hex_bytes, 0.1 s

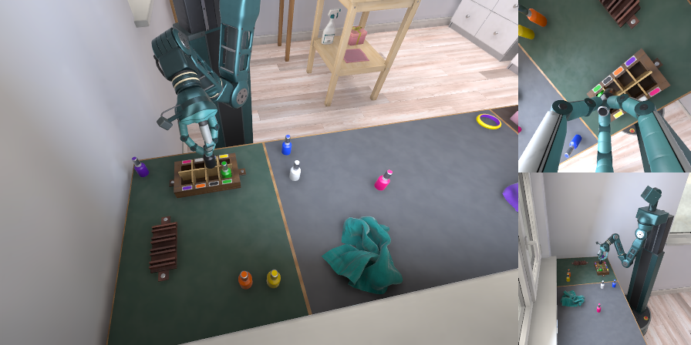R -142 471 424, 9 96 -25, -48 27 83, 10, tips 0 -13 151, 12 7 151, -12 7 151. Base. Camera 622, -1 80 59, 100 1 0

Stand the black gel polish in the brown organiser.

7FD818847800800800E11800800800800800800800800800800800800
